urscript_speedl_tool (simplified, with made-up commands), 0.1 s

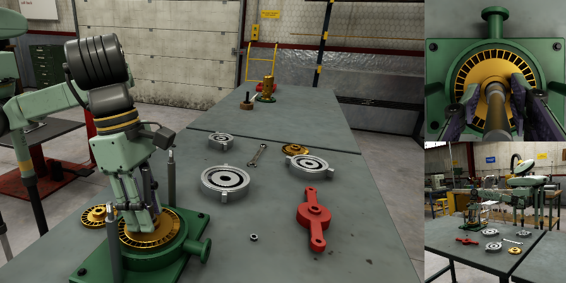R -97 285 372, 24 97 -8, -32 0 -95, 36. Base. Camera 359, 2 38 92, 100 -4 0

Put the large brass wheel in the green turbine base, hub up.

speedl(in_tool([0.000, 0.000, 0.000, 0.00, 0.00, 0.00]), a=5)
rq_move(152)
set_base([0.000, 0.000, 0.00])
